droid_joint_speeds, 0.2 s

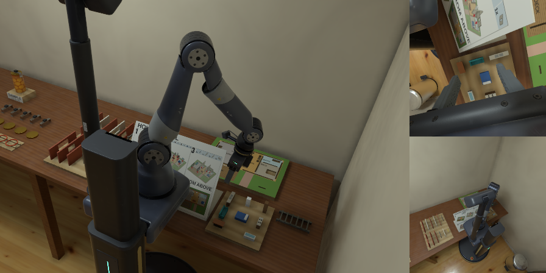R joints 60 24 113 8 53 -156, 224 -238 210, 0 21 -98, 100 1 0, 68. Torso joints 591. Base. Camera -732 -497 1062, 76 30 -57, 42 -90 8

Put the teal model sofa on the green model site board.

[0.10, 0.63, 0.15, 0.08, -0.74, -0.25, 0.38, 0.000, 0.000, 0.000, 0.00]
